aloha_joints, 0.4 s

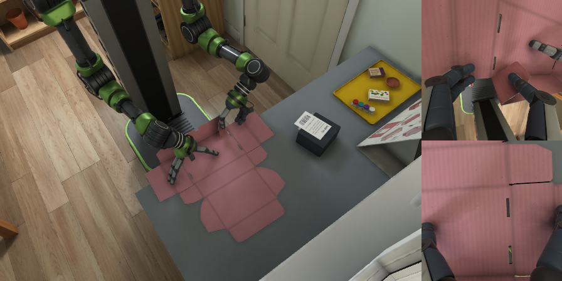R joints -11 -3 95 37 -66 85, 532 -88 720, 41 -3 -91, -2 -100 2, 126, tips 0 -103 127, 12 102 129, -12 103 128. L joints 8 -2 99 61 -97 87, 467 133 767, 11 -34 -93, -2 -94 34, 58, tips 0 38 146, 12 -37 147, -12 -37 147. Torso joints 584. Base. Camera 1076 -256 1845, -47 22 -86, 55 83 -9
[0.146, -0.035, 1.722, 1.057, -1.689, 1.513, 0.46, 0.000, 0.038, 0.146, 0.012, -0.037, 0.147, -0.012, -0.037, 0.147, -0.188, -0.044, 1.653, 0.647, -1.147, 1.481, 1.00, 0.000, -0.103, 0.127, 0.012, 0.102, 0.129, -0.012, 0.103, 0.128, 0.584, 0.000, 0.000, 0.000]

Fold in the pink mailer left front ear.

[0.023, -0.095, 1.799, 0.929, -1.576, 1.877, 0.47, 0.000, 0.039, 0.146, 0.012, -0.038, 0.147, -0.012, -0.038, 0.147, -0.186, -0.045, 1.622, 0.658, -1.135, 1.455, 1.00, 0.000, -0.099, 0.130, 0.012, 0.102, 0.129, -0.012, 0.094, 0.135, 0.583, 0.000, 0.000, 0.000]
